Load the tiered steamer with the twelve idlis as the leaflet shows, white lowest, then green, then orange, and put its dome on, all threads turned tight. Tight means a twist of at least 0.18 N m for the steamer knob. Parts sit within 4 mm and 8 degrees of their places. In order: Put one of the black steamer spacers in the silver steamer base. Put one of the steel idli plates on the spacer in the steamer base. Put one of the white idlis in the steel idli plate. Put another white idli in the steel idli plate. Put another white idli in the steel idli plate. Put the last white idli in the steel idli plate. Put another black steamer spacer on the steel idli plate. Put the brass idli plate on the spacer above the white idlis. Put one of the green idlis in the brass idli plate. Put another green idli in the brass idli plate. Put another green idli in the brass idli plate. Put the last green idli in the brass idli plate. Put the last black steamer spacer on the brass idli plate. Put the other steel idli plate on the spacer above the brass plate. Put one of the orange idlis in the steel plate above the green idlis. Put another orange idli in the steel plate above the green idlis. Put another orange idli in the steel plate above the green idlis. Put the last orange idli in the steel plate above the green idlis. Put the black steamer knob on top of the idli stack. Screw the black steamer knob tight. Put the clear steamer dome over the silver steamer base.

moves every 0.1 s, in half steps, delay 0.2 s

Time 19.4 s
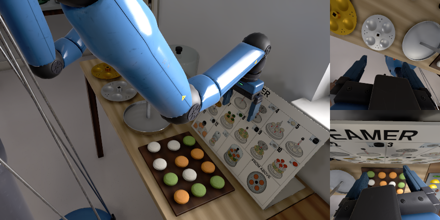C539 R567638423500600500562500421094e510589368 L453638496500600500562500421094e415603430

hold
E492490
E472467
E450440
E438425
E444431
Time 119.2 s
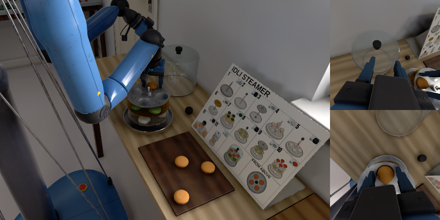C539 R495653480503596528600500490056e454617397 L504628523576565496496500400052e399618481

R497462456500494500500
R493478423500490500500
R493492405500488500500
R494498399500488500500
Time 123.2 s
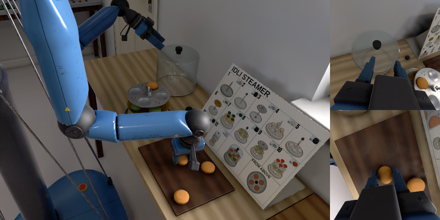C539 R522675405493596526595499530039e446618383 L504628523576565496496500400052e399618481

R463424562504494493500
R459426567506492492500
R458428568506492492500
R459430569506492492500
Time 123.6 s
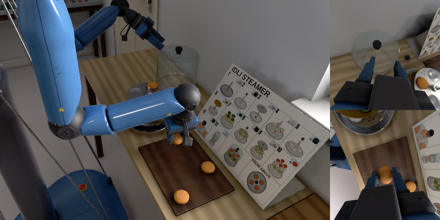C539 R514659417497596529594492534039e440618382 L504628523576565496496500400052e399618481

R455434574505492494500
R453438577504492495500
R450446580505492498500
R448456584504492500500
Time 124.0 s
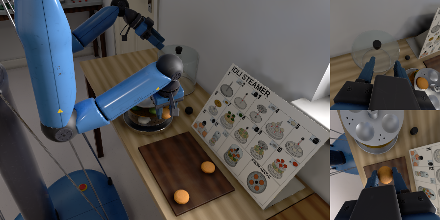C539 R506646431501595531591487539039e438618379 L504628523576565496496500400052e399618481

R444468586503490504500
R441478589502490505500
R442492592498490508500
R441506589497490510500
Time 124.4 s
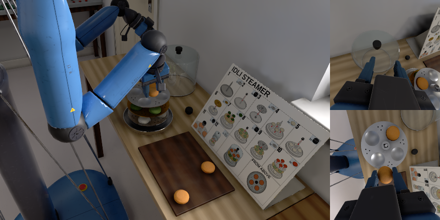C539 R493637449498594533589486544039e442618380 L504628523576565497496500400052e399618481

R444524582495490511500
R450540569492492512500
R468546542491494509500
R486544515492496507500
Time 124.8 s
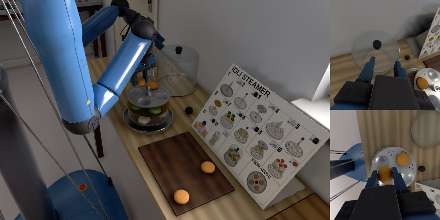C539 R481640466490595528586494551039e449618387 L504628523576565497496500400052e399618481

R496528503
hold
R500500500
hold
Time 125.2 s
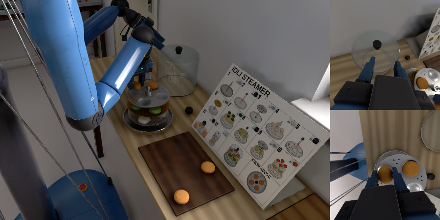C539 R478648470486596524585500553039e450618390 L504628523576565496496500400052e399618481

hold
hold
R500510500
R499522502
R499524502
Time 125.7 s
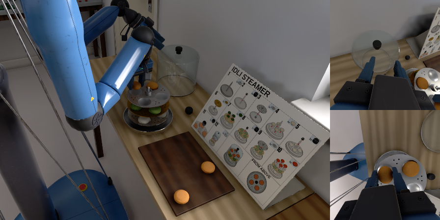C539 R478648470486596524585500553039e450618390 L504628523576565496496500400052e399618481

R500518500500500500517
R500510500
hold
hold
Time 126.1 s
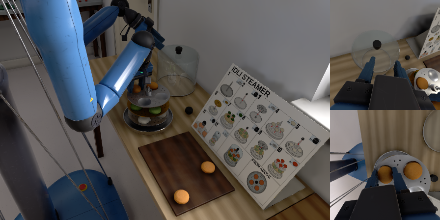C539 R478653470486596524585500553039e449618389 L504628523576565496496500400052e399618481

R499500497
hold
R500496500
R500474500
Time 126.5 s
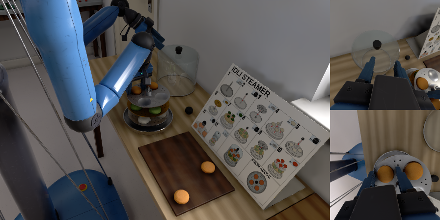C539 R478653470486596524585500553056e449618389 L504628523576565496496500400052e399618481

R504452497500502500503
R520444481502512496500
R542450460503524495500
R559470438502532496500
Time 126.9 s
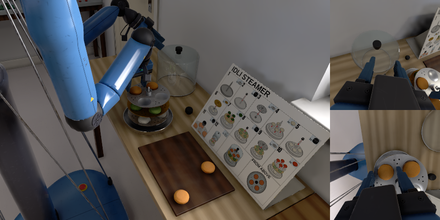C539 R478647470486596524585500552059e450618390 L504628523576565496496500400052e399618481

R570490425500534496500
R574500421499536497500
R575504419497536496500
R574510421495534496500
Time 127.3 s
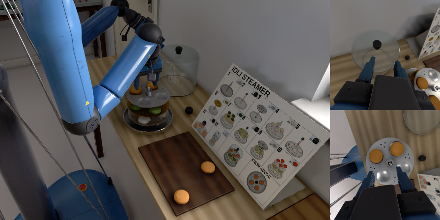C539 R490640458495596528594496533059e448618386 L504628523576565496496500400052e399618481

R572516422495534497500
R572524422496536500500
R572532422496536500500
R569540422494534499500
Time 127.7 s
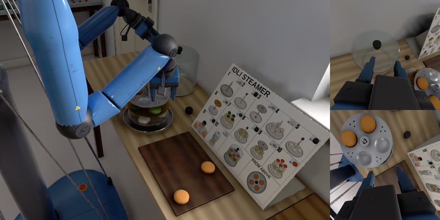C539 R507642441503596526600495507059e446618383 L504628523576565496496500400052e399618481

R567546426493534501500
R564552429494532504500
R561556430494532504500
R561558430494532504500
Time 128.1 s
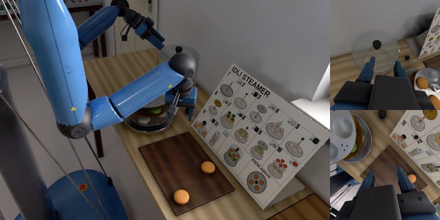C539 R522650425508597521598496481059e447618383 L504628523576565496496500400052e399618481

R560560432494532504500
R559560433496532505500
R556556436496528505500
R545544449496522505500
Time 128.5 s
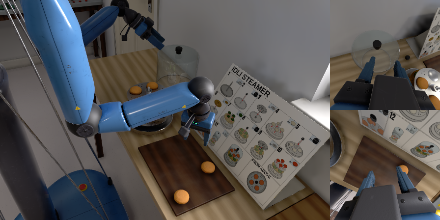C539 R535663410509598516591498458059e453618385 L504628523576565496496500400052e399618481

R530530466496516503500
R515514483498510499500
R504504495
R498500499500500500500
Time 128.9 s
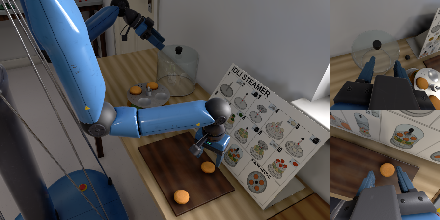C539 R546673398508599512582500442059e461617385 L504628523576565496496500400052e399618481

hold
R500504500
R500518500
R497534501
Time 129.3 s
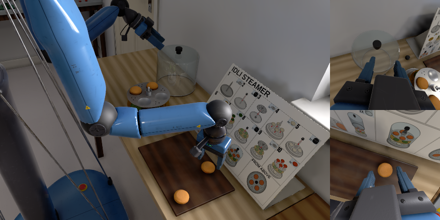C539 R546673398508599512581500442059e461617384 L504628523576565496496500400052e399618481

R497538501
R496532500497500501500
R498518499
hold
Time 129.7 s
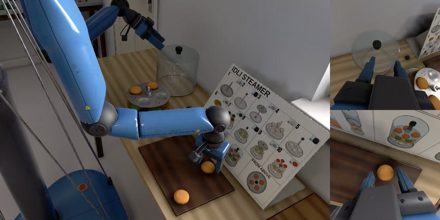C539 R545680398508599512581500442059e461617385 L504628523576565496496500400052e399618481

hold
R500498500501500498479
hold
hold
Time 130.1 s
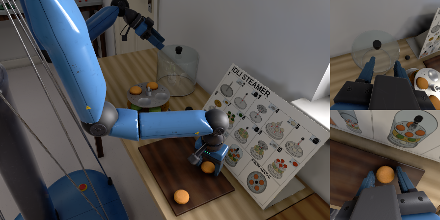C539 R545682398508599511581500442059e461617385 L504628523576565496496500400052e399618481

hold
hold
hold
R499496502
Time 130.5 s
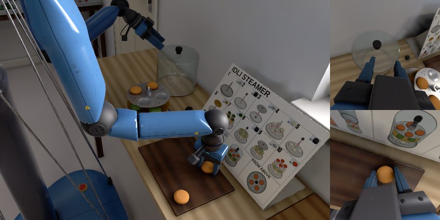C539 R545681398508599511581500442044e461617385 L504628523576565496496500400052e399618481

R498476504
R493454510
R481438531500506500500
R468432551500510500500
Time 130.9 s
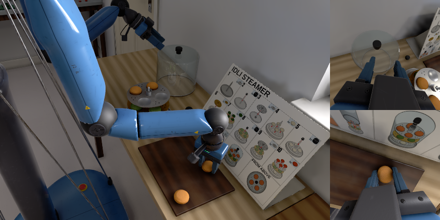C539 R545679398508599511581500442040e461617385 L504628523576565496496500400052e399618481

R461436566502512501500
R456442572501512503500
R454446576499512502500
R453450577500514500500
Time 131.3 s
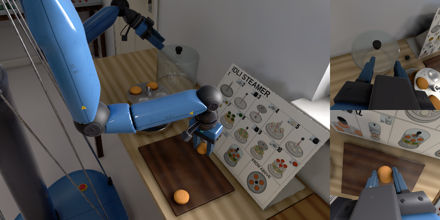C539 R539665408509599511578500437039e456618385 L504628523576565496496500400052e399618481

R452456579502514501500
R451462583502514501500
R449470586502514501500
R449476586502514501500
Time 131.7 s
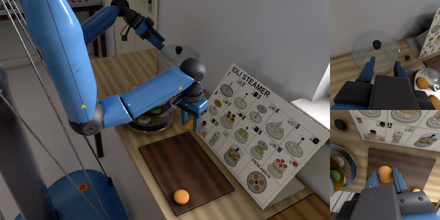C539 R527653427510599509570499429039e453618387 L504628523576565496496500400052e399618481

R448482588502516501500
R447488590502516501500
R449494586502514501500
R451498581502512501500
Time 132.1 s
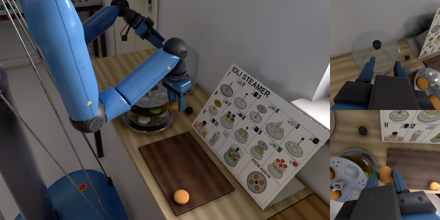C539 R515649446511599508561500421039e453618390 L504628523576565497496500400052e399618481

R461500566502510501500
R474500545499508502500
R486500524
hold
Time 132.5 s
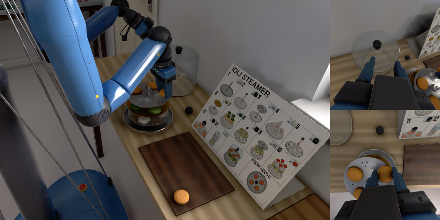C539 R506648460512599508555500416039e455617395 L504628523576565496496500400052e399618481

R500500500502500501500
hold
R500500500
R500510500
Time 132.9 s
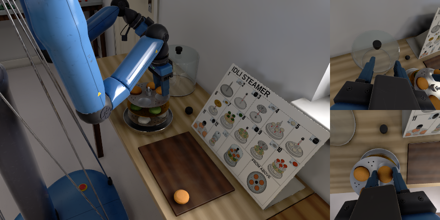C539 R504648463512599507553500415039e455617396 L504628523576565496496500400052e399618481

R500520500
R500522500
R500520500500500500517
R500512500
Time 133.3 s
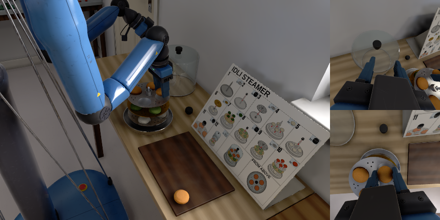C539 R504651463511599507553500415039e455617395 L504628523576565496496500400052e399618481

hold
hold
hold
hold
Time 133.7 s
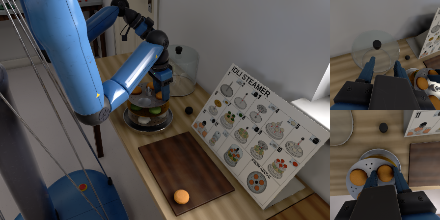C539 R505653463511599507553500415056e454617395 L504628523576565496496500400052e399618481

R500496500
R500476496
R503458488501496498503
R516464459501488498500
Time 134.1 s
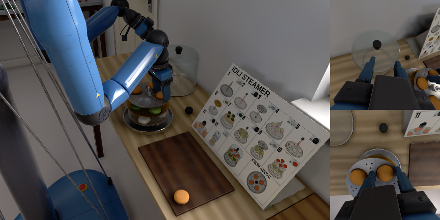C539 R504652463511599507553500415056e454617395 L504628523576565496496500400052e399618481

R527480426501480498500
R531490410502476496500
R532498407502474496500
R533502405502474496500
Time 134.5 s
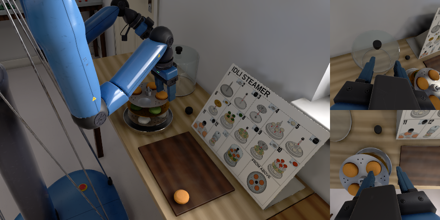C539 R509646452512599510562500422059e453618392 L504628523576565496496500400052e399618481

R530504406504474497500
R528510407502474496500
R523514407502474496500
R520520405502474496500
